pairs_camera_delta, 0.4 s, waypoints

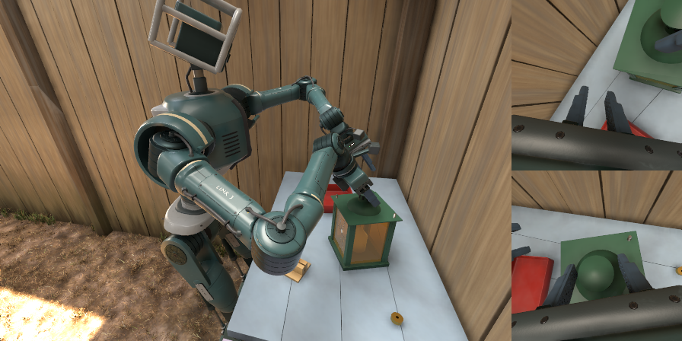R 318 70 696, 66 62 43, 16 44 -88, 62. L 367 1 805, 59 80 9, -81 58 12, 26. Base. Camera 614, -6 -89 -45

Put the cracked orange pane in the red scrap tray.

R: position x=+0 y=+0 z=+0 rotation rx=+0.0 ry=-0.1 rz=+0.0 grip=-44 | base forward=+0 left=+0 turn_left=+0.0
